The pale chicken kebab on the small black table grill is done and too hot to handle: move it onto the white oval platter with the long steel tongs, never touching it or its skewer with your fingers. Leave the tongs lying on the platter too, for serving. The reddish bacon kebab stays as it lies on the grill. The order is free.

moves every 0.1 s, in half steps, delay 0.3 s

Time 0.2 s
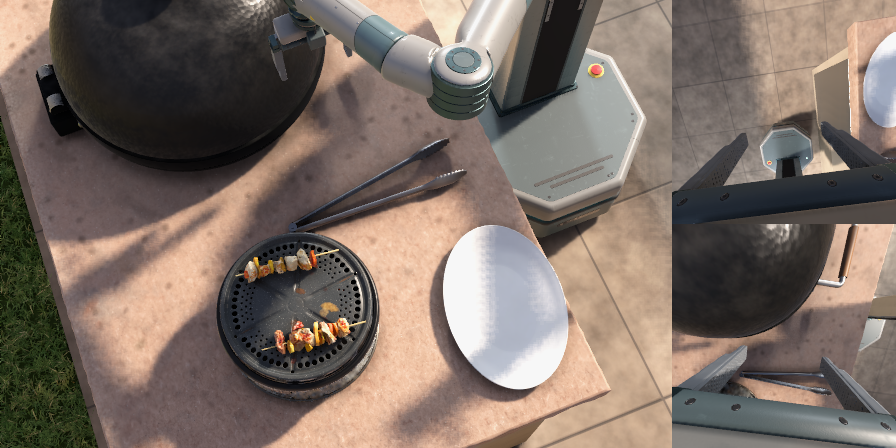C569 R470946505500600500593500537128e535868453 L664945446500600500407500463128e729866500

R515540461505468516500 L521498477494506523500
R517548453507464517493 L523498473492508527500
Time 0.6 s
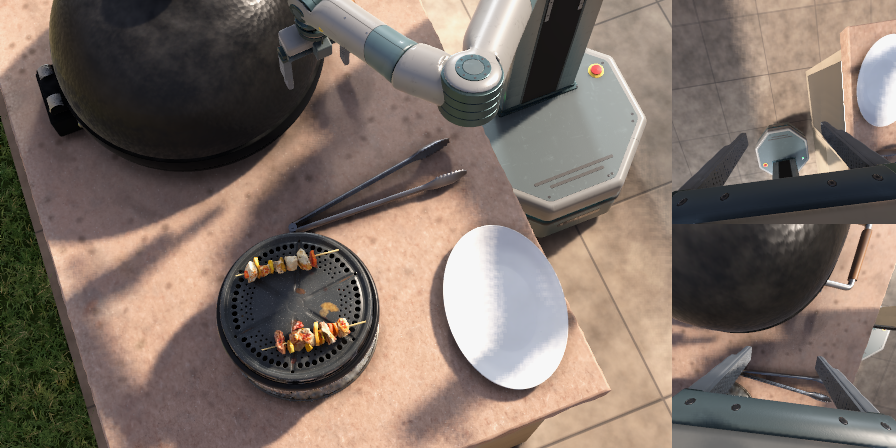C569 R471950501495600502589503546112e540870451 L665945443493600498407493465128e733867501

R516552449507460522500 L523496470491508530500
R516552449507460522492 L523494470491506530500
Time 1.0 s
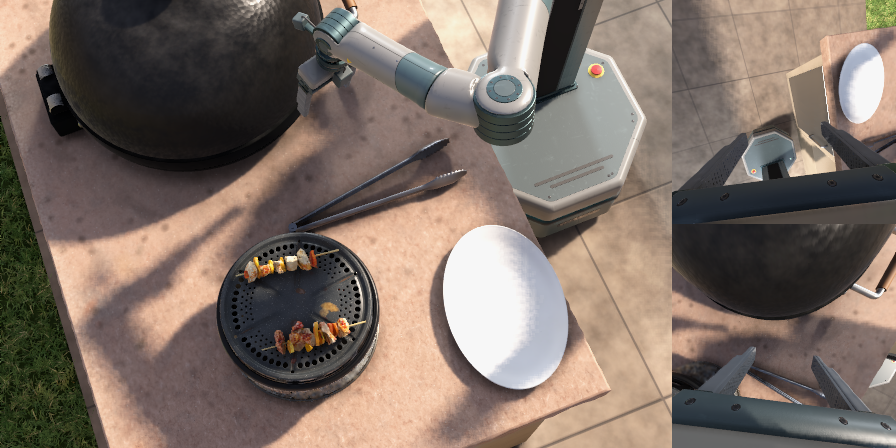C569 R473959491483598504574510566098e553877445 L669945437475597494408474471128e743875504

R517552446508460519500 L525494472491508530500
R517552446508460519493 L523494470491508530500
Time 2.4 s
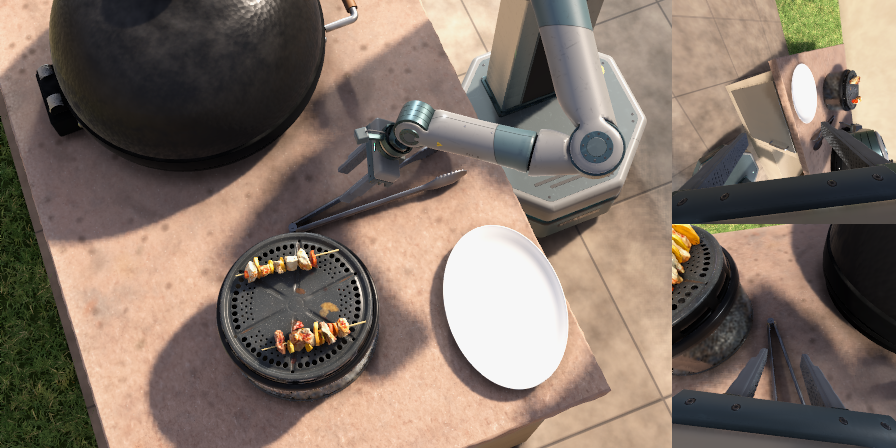C569 R481994456444582486487509599058e601931450 L681942421430571489430429488128e755902510

R478532488504470514500
R483522492502478511500
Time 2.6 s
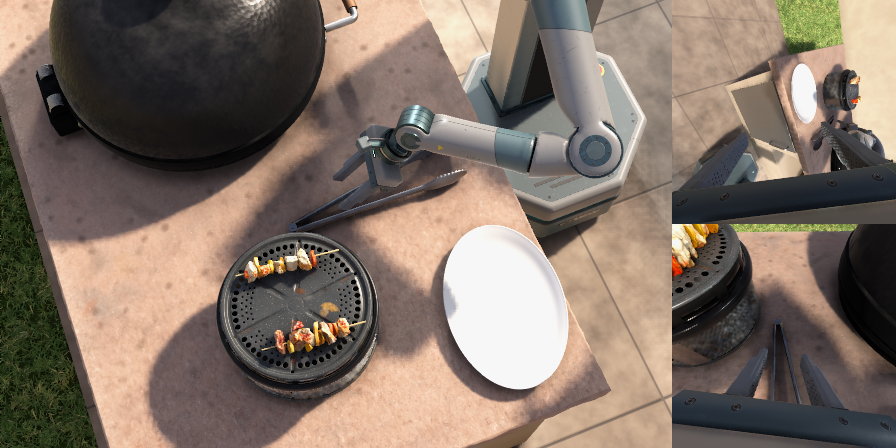C569 R479997454442579482478506597058e601936452 L680942421430571489430429488128e755902510

R489512495502486506500
hold
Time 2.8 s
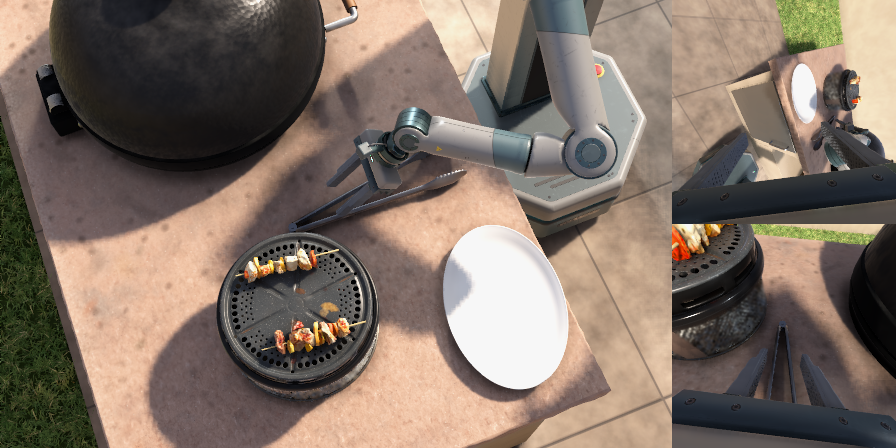C569 R476999453440576476465502594058e601950458 L681942421430571489430429488128e755902510

hold
hold
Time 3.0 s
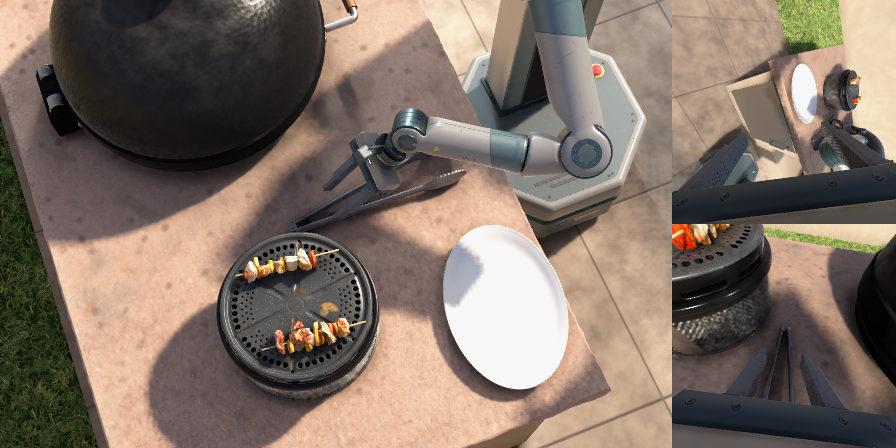C569 R475999452439575474461501592058e600953460 L681942421430571489430429488128e755902510

hold
hold
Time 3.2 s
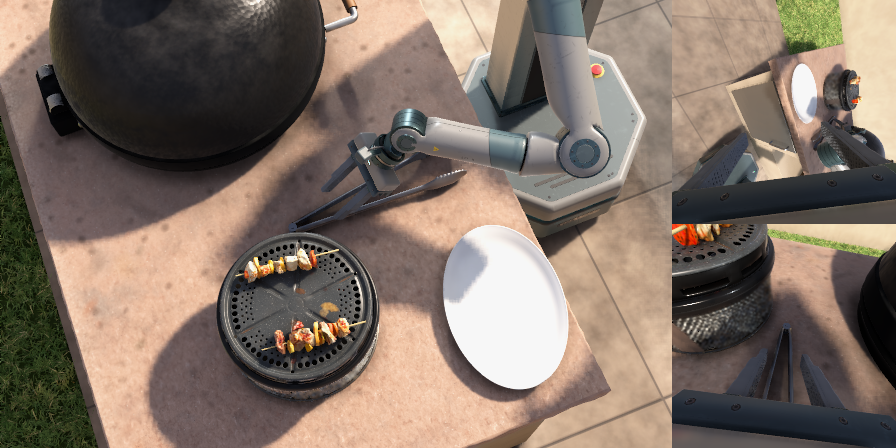C569 R475999452439575473459500591058e600955461 L681942421430571489430429488128e755902510

R501496504 L499496506
R499494506 L500496507
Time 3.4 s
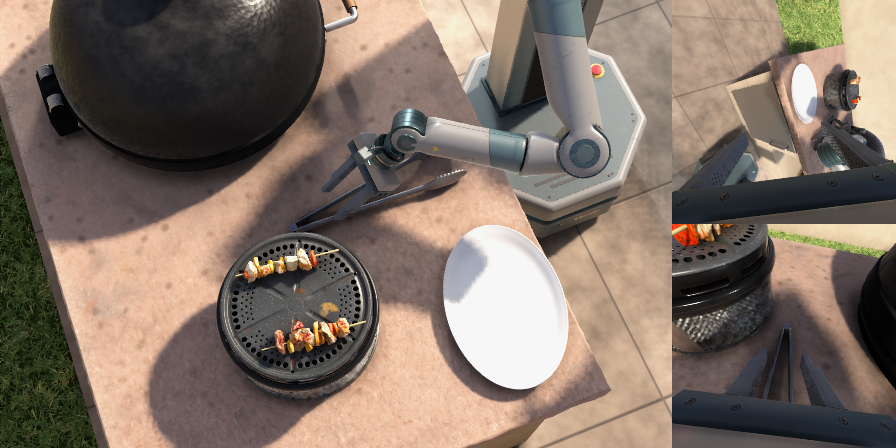C569 R475999452439575473459500591058e600955461 L681942421430571489430429488128e755902510

hold
hold
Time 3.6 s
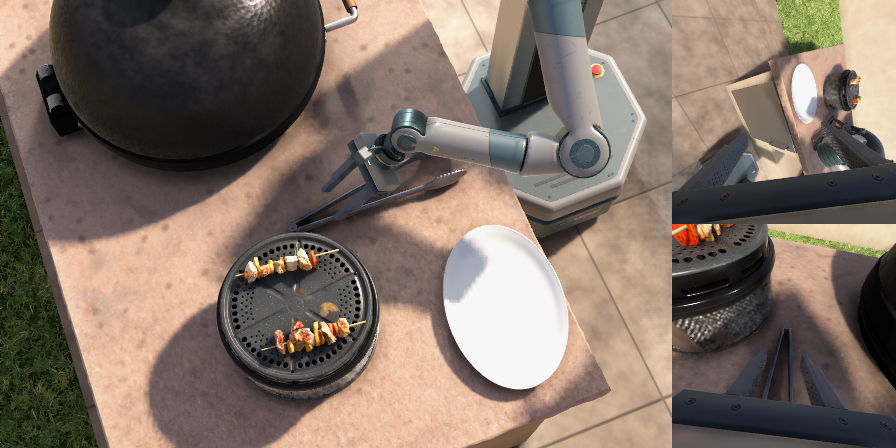C569 R475999452439575473459500591058e600955461 L680942421430571489430429488128e755902510

hold
R499500503
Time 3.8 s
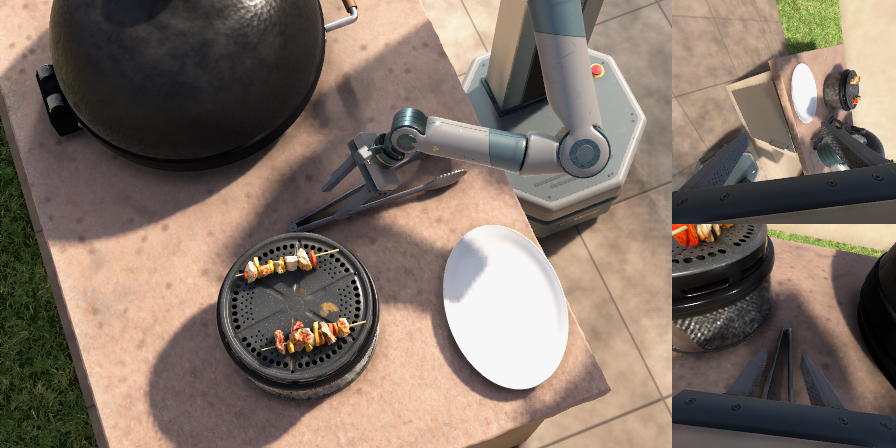C569 R475999452439575473459500591058e599955461 L681942422430571488430429488128e755902511

R492510498
R480524492500500500496e487506499
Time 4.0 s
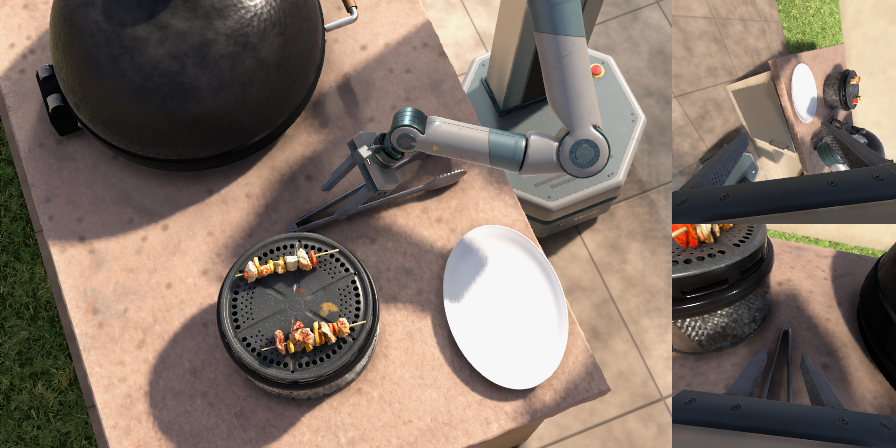C569 R475999452439575473459500591058e599955461 L681942422430571488430429488128e755902511

R467540486e474514500
R459548481500500500497e465518501
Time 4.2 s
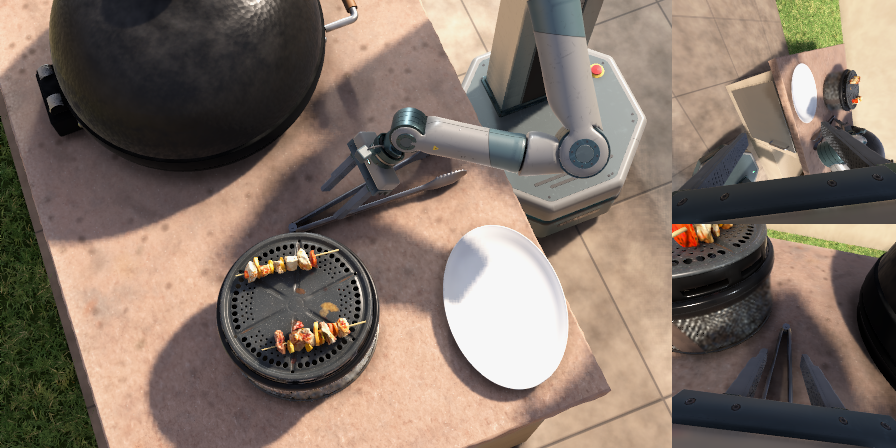C569 R475999452439575473459500591058e599955461 L681942422430571488430429488128e755902511

R458548484e464520504
R464542485
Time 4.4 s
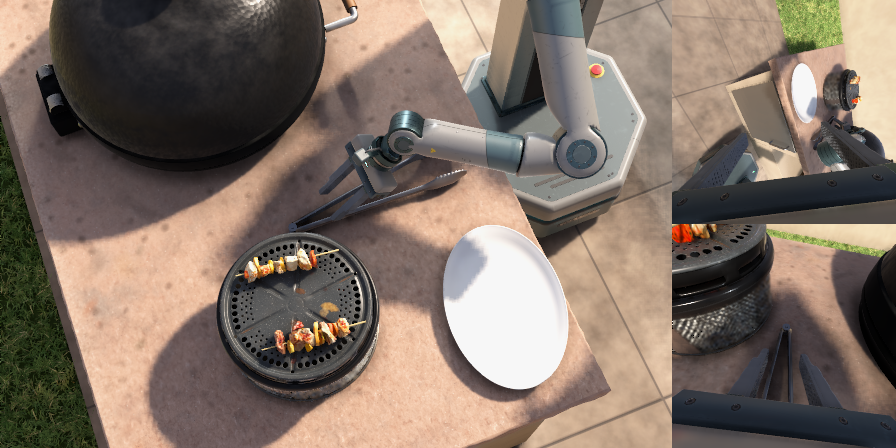C569 R472999450439575473459500591054e597956461 L681942422430571488430429488128e755902511

R472530490
R481522493498500501500
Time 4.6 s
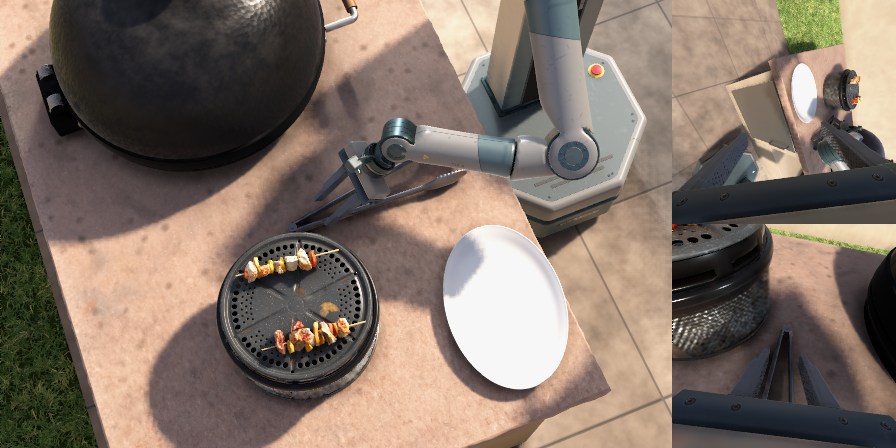C569 R468999449439575473459500591051e593958461 L680942422430571488430429488128e755902511

hold
hold
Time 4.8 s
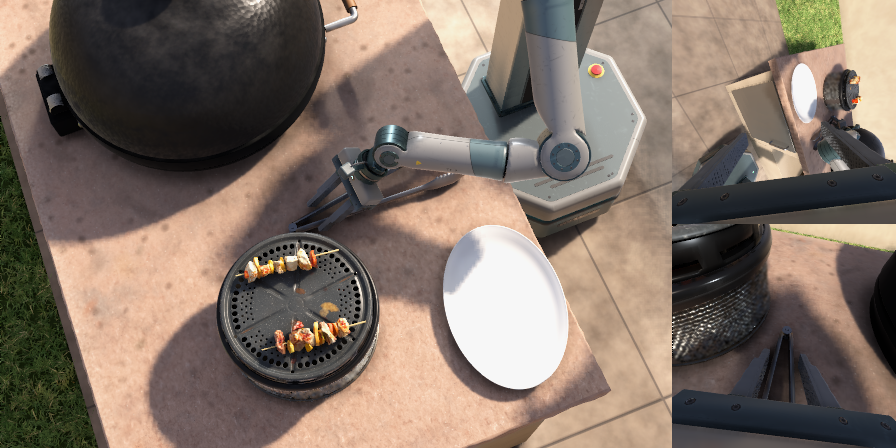C569 R466999448439575473459500591051e591959462 L680942422430571489430429488128e755902511

hold
R499500503500500500482
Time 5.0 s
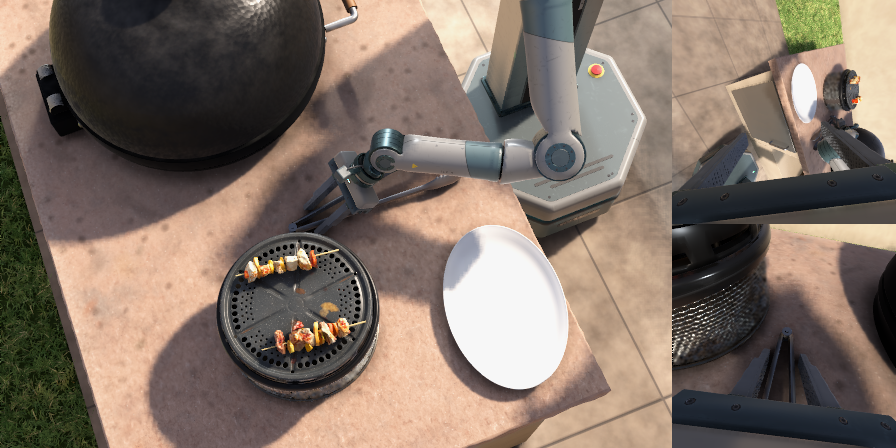C569 R464999447439574473460500591051e589961462 L680942422430571488430429488128e755902511

hold
hold
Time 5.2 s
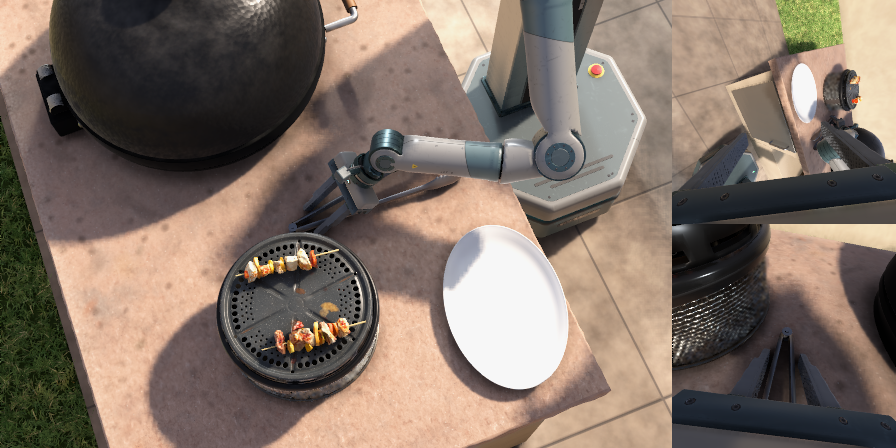C569 R464999447439574473460500591051e589961462 L681942422430571488430429488128e755902511

R499500503500500500497
hold
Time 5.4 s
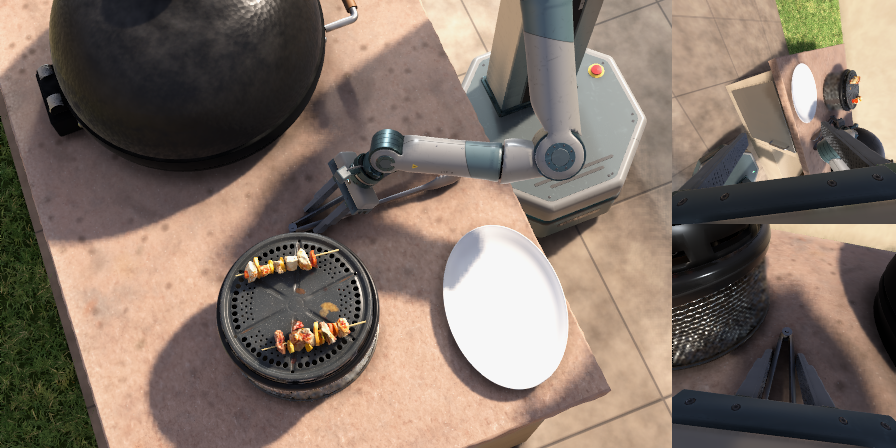C569 R464999447439574473460500591035e589961462 L681942422430571489430429488128e755902511

hold
R496490501
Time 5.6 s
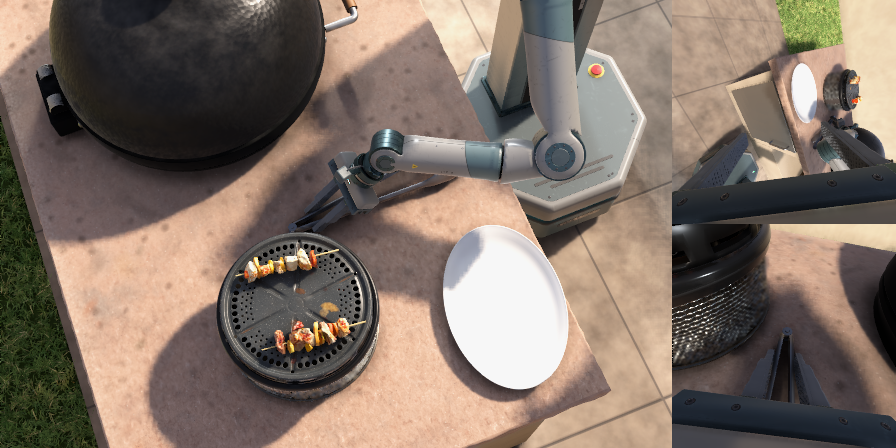C569 R464999447439574473460500591033e589961463 L681942422430571489430429488128e755902511

R489474498498500501500
R478446493498500504500
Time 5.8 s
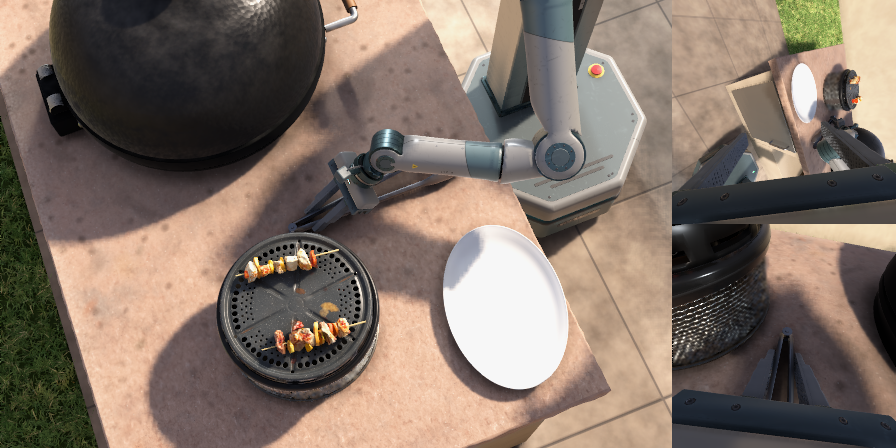C569 R464999447439574473460500591033e589961463 L681942422430571489430429488128e755902511

R471422488497500507500e485466474
R461400485497500509500e478454467
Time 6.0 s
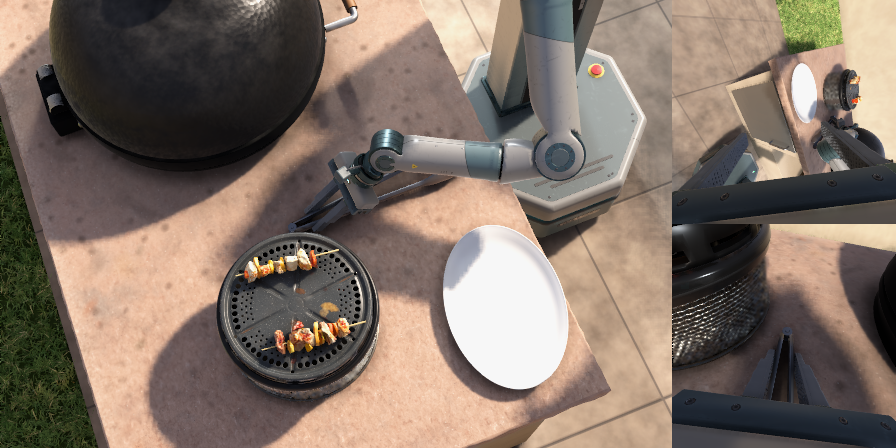C569 R464999447439574473460500591033e589961462 L681942422430571489430429488128e755902511

R454386485495502511500e471450464
R450378485495502511500e468448466 Le495494496
